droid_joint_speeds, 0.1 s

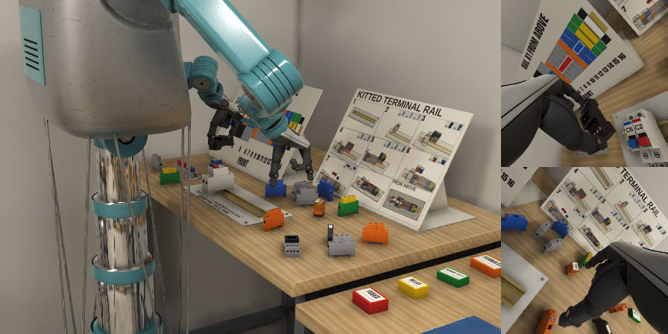R joints 30 43 -77 110 0 -67 80, 366 -172 932, 0 0 -100, 100 0 0, 61, tips 15 -5 124, 15 98 125, 6 44 74. L joints 8 15 -45 108 -25 -98 58, 356 169 963, -10 25 -96, -93 -37 0, 44, tips 17 -6 125, 16 -87 126, 6 -45 63. Torso joints 519. Base. Camera -498 -1468 1402, 48 83 -27, 87 -50 0

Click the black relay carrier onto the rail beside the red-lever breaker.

[0.00, 0.00, 0.00, -0.01, 0.00, 0.02, 0.00, 0.37, 0.000, 0.000, 0.000, 0.000, 0.000, 0.000, 0.000, 0.000, 0.000, 0.06, -0.11, -0.58, -0.11, -0.15, 0.19, -0.30, 0.69, 0.000, 0.000, 0.000, 0.000, 0.000, 0.000, 0.000, 0.000, 0.000, 0.003, 0.000, 0.000, 0.00]
